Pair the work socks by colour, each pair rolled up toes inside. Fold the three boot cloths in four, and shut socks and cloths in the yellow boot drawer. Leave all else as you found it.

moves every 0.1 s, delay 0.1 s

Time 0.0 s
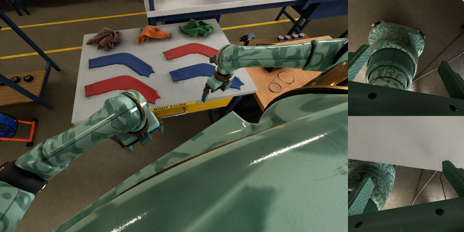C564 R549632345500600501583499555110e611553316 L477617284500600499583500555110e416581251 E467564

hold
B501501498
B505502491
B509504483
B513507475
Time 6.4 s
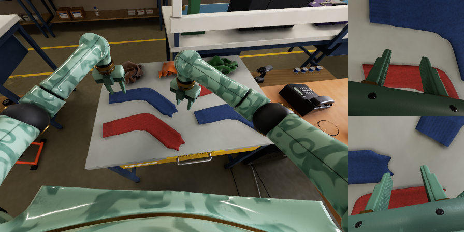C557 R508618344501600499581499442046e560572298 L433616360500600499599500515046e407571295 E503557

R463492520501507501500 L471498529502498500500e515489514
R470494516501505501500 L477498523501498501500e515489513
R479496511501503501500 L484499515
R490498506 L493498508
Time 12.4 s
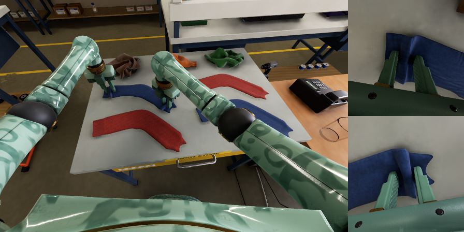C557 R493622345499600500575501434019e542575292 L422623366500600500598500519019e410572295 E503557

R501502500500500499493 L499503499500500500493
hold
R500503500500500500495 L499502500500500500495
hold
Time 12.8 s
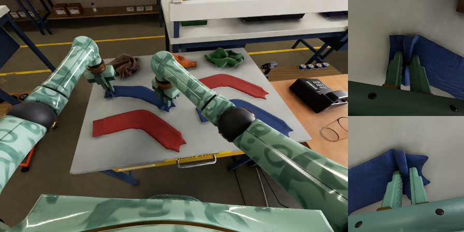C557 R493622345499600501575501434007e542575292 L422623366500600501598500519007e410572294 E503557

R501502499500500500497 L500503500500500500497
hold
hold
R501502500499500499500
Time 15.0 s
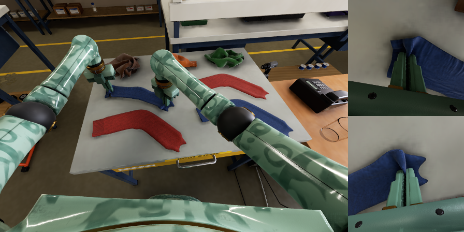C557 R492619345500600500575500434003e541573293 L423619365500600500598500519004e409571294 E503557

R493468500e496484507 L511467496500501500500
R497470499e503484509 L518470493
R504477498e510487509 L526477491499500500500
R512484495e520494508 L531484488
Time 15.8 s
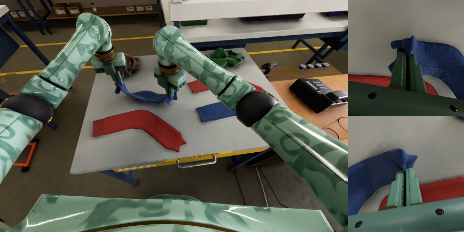C557 R499603342500600502576501435003e553567299 L443604358500600500598500519004e410568296 E503557

R535496484e545491503 L534495484500499500500
R536497484e543493499 L533496484
R537497485e543491497 L532497485
R536498485 L530498485
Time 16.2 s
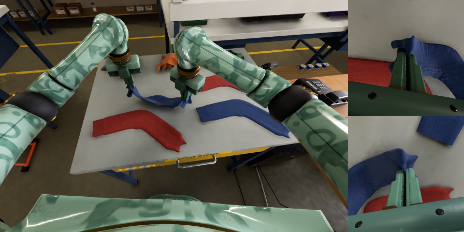C557 R514601336500600501576501435003e573563300 L458602351499600500598501520004e412567298 E503557

R536498485 L529498486
R536499484499499499500 L529499486
R536499484 L528499486
R536500485e533501483 L527499486500499499500e514500504
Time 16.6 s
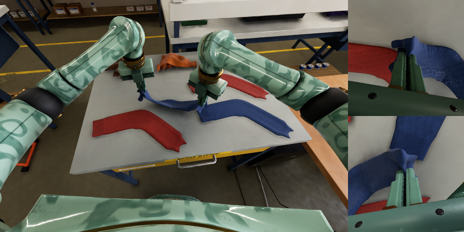C557 R532600329500600501577500436003e594560295 L472601344499600500598501520004e418565301 E503557

R535500486499500500500e531502481 L526499487e514501504
R528500489 L521499489e512500504
R519500492 L514499492e508500503
R509500496 L506500496
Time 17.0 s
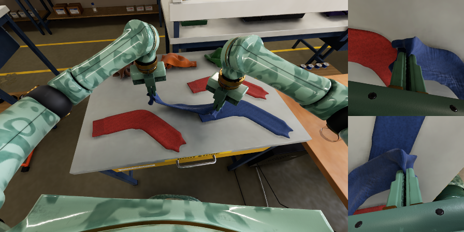C557 R543601324500600500577500436003e604561288 L481601340500600500598500521004e423566303 E503557

hold
hold
hold
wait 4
B500499500
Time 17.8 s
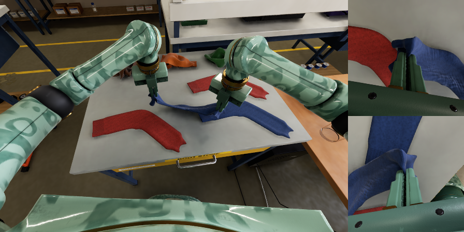C557 R544601324500600500577500436003e605561288 L482601340500600500598500521004e423566302 E503557

B502492500
R501499499 B504481500
B506468500
B508457500
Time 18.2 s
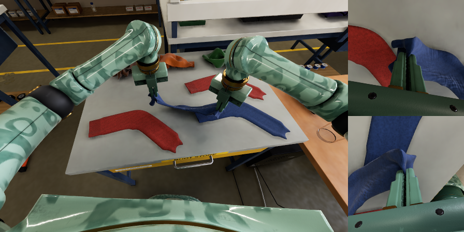C557 R545600324501600500577499436003e606561288 L482601340501600500598499521004e424566302 E503557

R502500500 L503499499500500501500 B510449501
B511442501
B512439500
B512439500
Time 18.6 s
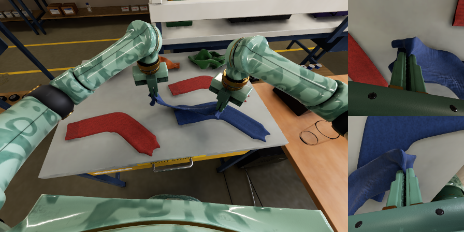C557 R544600324500600500577500436003e605561288 L482601339500600500598500521004e423566303 E503557

B511442501
B510449501
B509457500
B506468500
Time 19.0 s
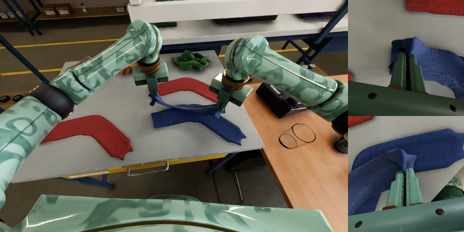C557 R544601324500600500577500436003e602561287 L482601339500600500598500521004e420566302 E503557

B504480500
L497499499
hold
hold
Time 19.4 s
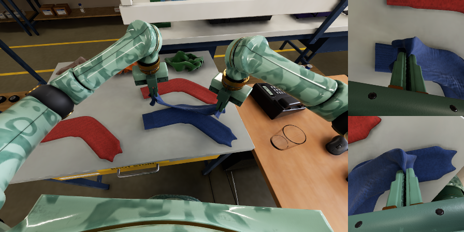C557 R544601324500600500577500436003e605561288 L482601340500600500598500521004e423565303 E503557

hold
hold
hold
hold
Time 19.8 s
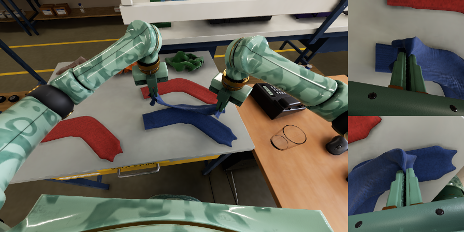C557 R544601324500600500577500436003e605561288 L482601340500600500598500521004e423566303 E503557

hold
hold
R503502499 L499502499
R505504499 L498505499
R508507498 L497508498
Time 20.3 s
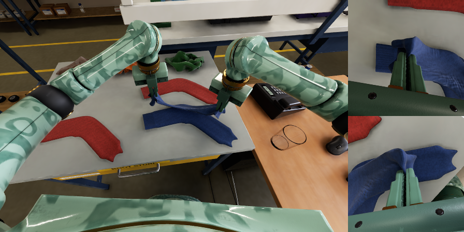C557 R545601324500600500577500436003e606561287 L482601340500600500598500521004e423566302 E503557

R510509497 L496510497
R510511495 L496510496
R508511494 L497511495
R506511492 L499512494
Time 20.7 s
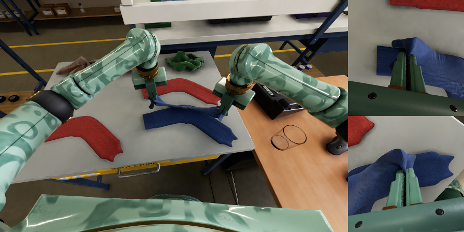C557 R549606322500600500577500436003e609564283 L480606338500600500598500521004e421570300 E503557

R503511491 L501511493
R501511489 L502510491
R500510488 L503510490
R499509487 L504510489e501511494
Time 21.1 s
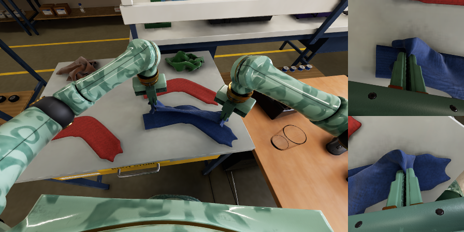C557 R550610318500600500577500436003e611567280 L481611335500600500598500521004e421573298 E503557

R499508488 L504509488e501511494
R498509489 L504509488
R497510490e499510493 L505509489
R496510491 L506510490
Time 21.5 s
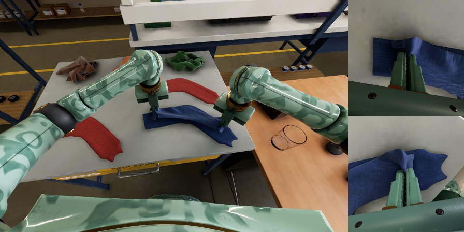C557 R550614314500600500577500436003e611569278 L482614331500600500598500521004e421576296 E503557

R495510492 L506510491
R494508494 L504508493
R495505497 L503505496
R498502498 L502502498
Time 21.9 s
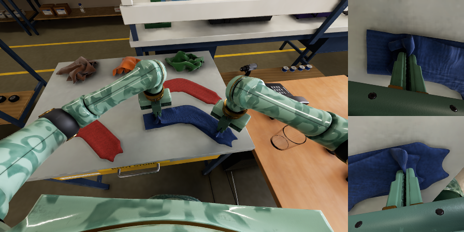C557 R548619311501600500577500436003e610573276 L485619327500600500598500520004e422580294 E503557

hold
hold
hold
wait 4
R502500496500500500540 L497501498500500500540
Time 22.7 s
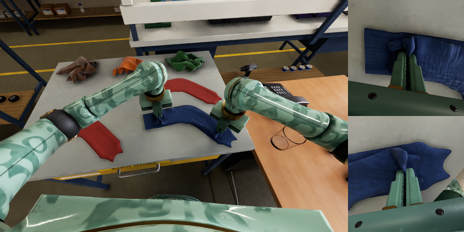C557 R547619311500600500577500436003e610573276 L485620327500600500598500521004e423580294 E503557

R504500493500500501540 L494501497500500500540
R504501492500500501540 L492501497500499500529
R504501492 L492501497
R505501492 L493501497
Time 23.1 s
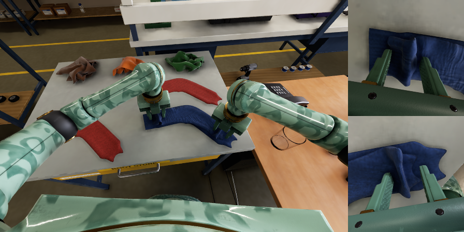C557 R549619309499600500577500436044e612573274 L483620326500600500598500521046e420580293 E503557

R504501492 L493501497
R502500495
hold
hold
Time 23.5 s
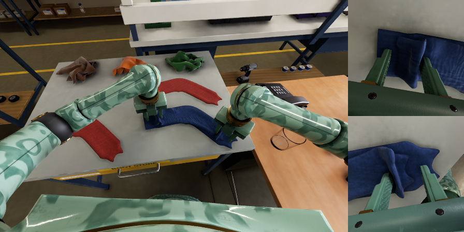C557 R550620306500600500577500436046e614573272 L480621325500600500598500521046e418581292 E503557

hold
L499499499
R500498500 L499498499
R500491500 L500493500
R501484500 L500488500500501499500
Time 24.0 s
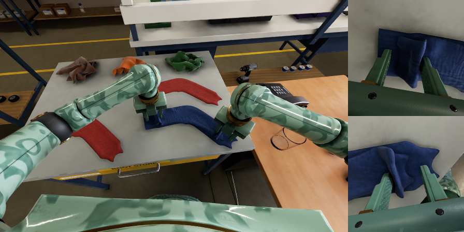C557 R550619306500600500577500436046e614573272 L480620325500600500598500521046e418580292 E503557

R501481500 L500485500e498493505
R500481500500500499500 L500486499e499493505
R500488500 L500491499
hold
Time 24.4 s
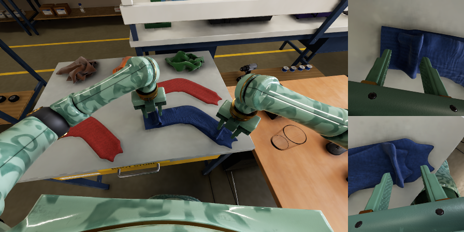C557 R550611306500600500577500436046e615568275 L480614325501600500598499520046e417577294 E503557

hold
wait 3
L501499500
hold
hold
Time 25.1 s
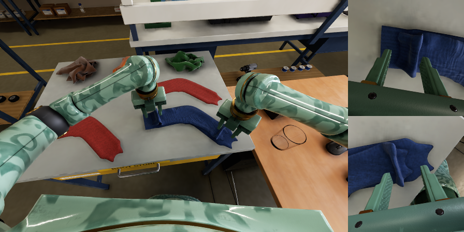C557 R550611306500600500577500436046e615567275 L480614325501600500598499520046e417577294 E503557

hold
L501504498500500500512
L503508498
L503510498501500501500
L502510499
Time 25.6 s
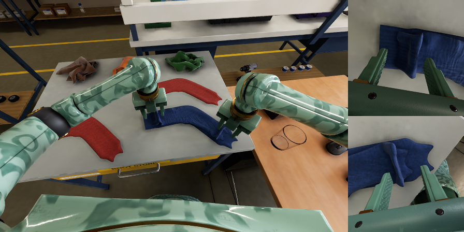C557 R550611306500600500577500436046e615567275 L481616324500600500598500521058e418578294 E503557

L501510499
L501510499
L500506499
hold
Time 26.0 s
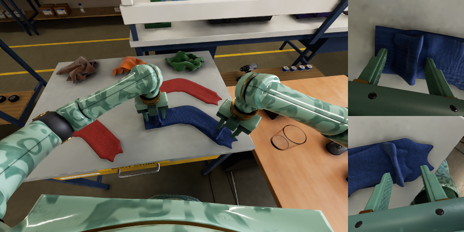C557 R550611306500600500577500436046e615567275 L482621324500600500598500520058e419581292 E503557

hold
hold
L500501500
L500502500
L500502499
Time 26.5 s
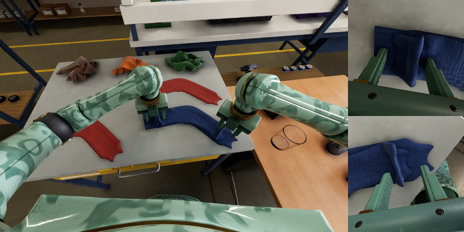C557 R550611306500600500577500436046e615567275 L482621324500600501598500520058e419581292 E503557

L500502499
L500503500
L500503500
hold
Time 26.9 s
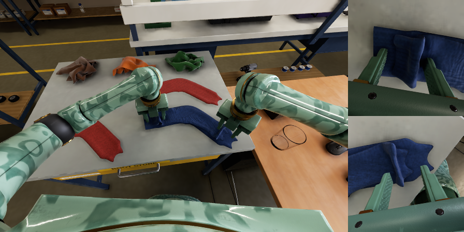C557 R550611306500600500577500436046e615567276 L482622324500600501598500520058e419582291 E503557

hold
L500503499
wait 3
L500502500499499501493
hold
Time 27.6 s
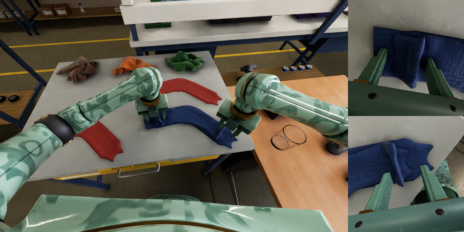C557 R550611306500600500577500436046e615567276 L482622324500600501598499521058e419582291 E503557

hold
L499503499500500501493
hold
L499502499500500500493
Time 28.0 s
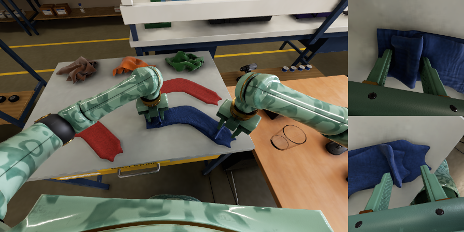C557 R550611306500600500577500436046e615567276 L482622324500600501598500521044e419582292 E503557

hold
L499502499500500501493
L499503500
L499503500500500501493
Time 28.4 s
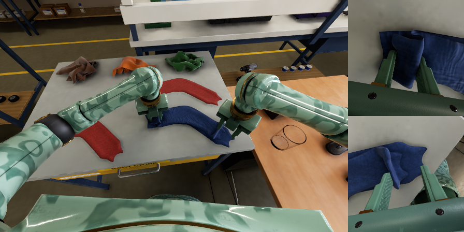C557 R550611306500600500577500436046e615567276 L482622324500600501598499521031e419582291 E503557

hold
L499502499500500501493
hold
L499503499499500500493
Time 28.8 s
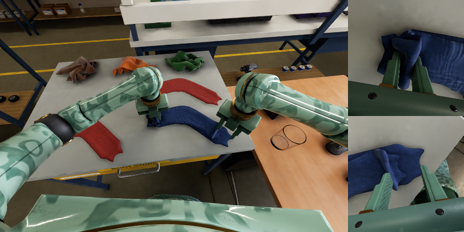C557 R550611306500600500577500436046e615567276 L482622324500600501598500521018e419582291 E503557

hold
L499503500500500501495
hold
L499502499500500500497
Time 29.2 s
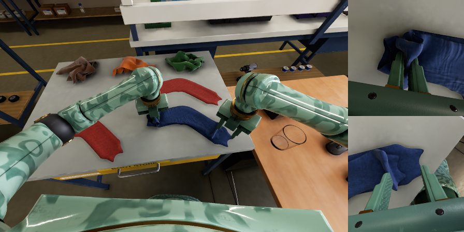C557 R550611306500600500577500436046e615567276 L482622324500600501598500521008e419582292 E503557

hold
hold
hold
L500503500500500501497
hold
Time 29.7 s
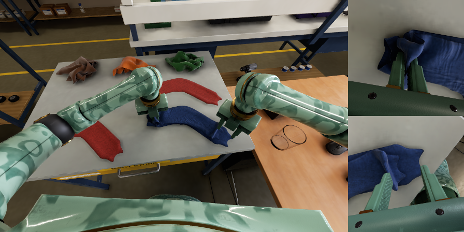C557 R550611306500600500577500436046e615567276 L482622324500600501598499521007e419582291 E503557

hold
hold
L500502499
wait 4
R504503497500500500524
R508506495
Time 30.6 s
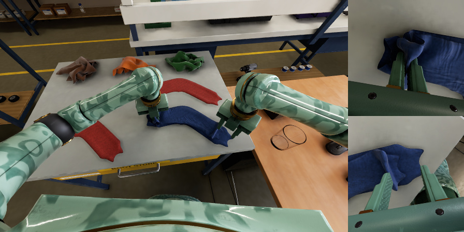C557 R551611306500600500577500436046e616567275 L482622324500600501598500521007e419582292 E503557

R509507494
R507508495
R505511497e503509489
R503512498e500511491
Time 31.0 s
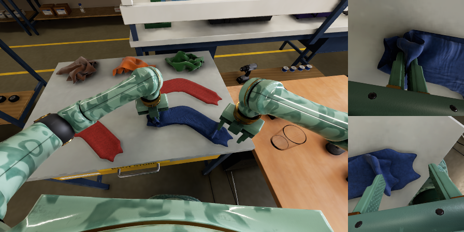C557 R554614304500600500577500436070e618568271 L482622324500600501598500521007e419582292 E503557

R501513498
R500512499
R500507500500500501500
hold
